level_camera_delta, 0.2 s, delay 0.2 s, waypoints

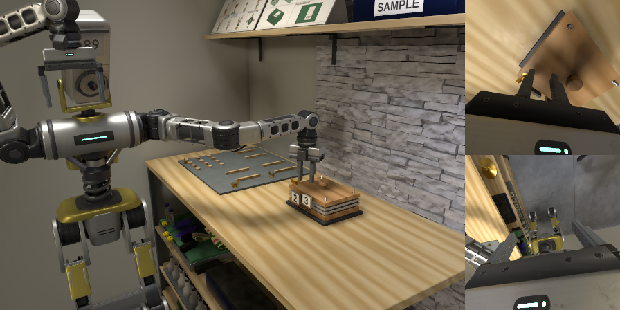R -386 120 897, 0 100 0, -89 0 -46, 110. L 242 469 1219, 0 100 0, 83 0 -56, 32. Base. Camera 571, -1 29 96, 100 4 0

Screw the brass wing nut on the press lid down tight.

R500500500 L473500475499479500499 B500500500
